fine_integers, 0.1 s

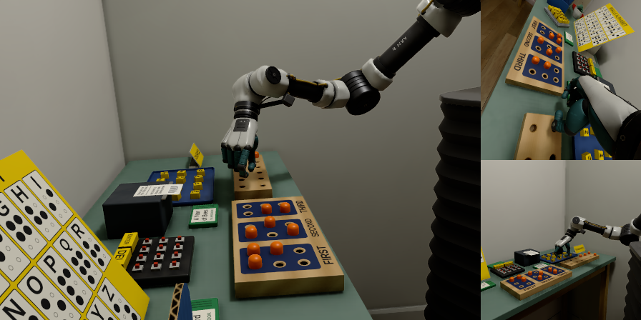R 480 -394 71, 0 0 -100, 75 66 0, 16, tips 17 25 106, 17 69 108, 6 44 74, -10 40 66, -21 39 59. Base. Camera 945 370 365, -49 -83 -27, -85 52 -6
48011,-39410,7061,-13013,-28580,8,1602,1687,2521,10597,1714,6862,10768,633,4382,7419,-989,4003,6619,-2123,3940,5909,0,0,0

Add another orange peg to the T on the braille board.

47463,-45140,7081,-13505,-28340,-5,1571,1682,2528,10596,1670,6783,10775,634,4402,7397,-994,3985,6600,-2126,3866,5954,-12,-1,-3
